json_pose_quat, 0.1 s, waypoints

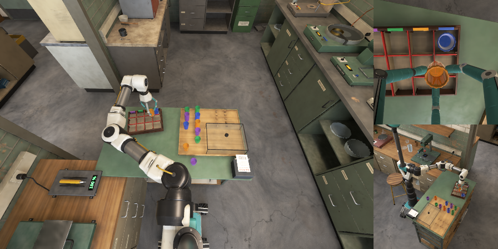R 281 -758 126, -1 1 -100, -94 34 2, 38, tips 0 -24 198, 23 14 199, -22 13 199. Base. Head -88 58. Camera -16 -80 1050, 2 -52 -85, -100 -3 0
{"arm": {"position": [0.281, -0.758, 0.126], "rotation": [0.001, 0.574, -0.819, -0.009], "gripper": 0.038, "thumb": [0.000, -0.024, 0.198], "index": [0.023, 0.014, 0.199], "middle": [-0.022, 0.013, 0.199]}, "base": [0.000, 0.000, 0.000], "head": [-1.537, 1.013]}

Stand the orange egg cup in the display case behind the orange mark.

{"arm": {"position": [0.321, -0.802, 0.111], "rotation": [0.000, 0.592, -0.806, -0.003], "gripper": 0.023, "thumb": [0.000, -0.010, 0.194], "index": [0.002, 0.001, 0.191], "middle": [-0.002, 0.002, 0.192]}, "base": [0.000, 0.000, -0.001], "head": [-1.526, 1.013]}
